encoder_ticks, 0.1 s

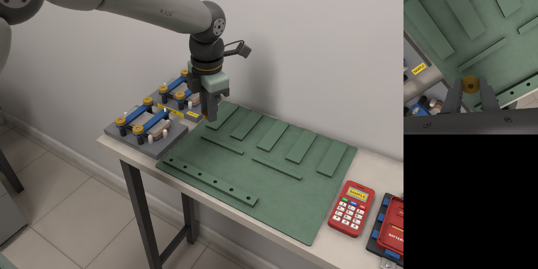R joints 11 38 -1 83 1 59 16, 620 -117 951, 0 0 -100, -47 -88 0, 24. Torso joints 499. Base. Camera 98 -479 1439, 60 45 -66, 57 -82 -4
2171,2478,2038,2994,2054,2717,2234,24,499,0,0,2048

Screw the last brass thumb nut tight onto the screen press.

2143,2461,2081,3022,2024,2706,2210,0,499,0,0,2048
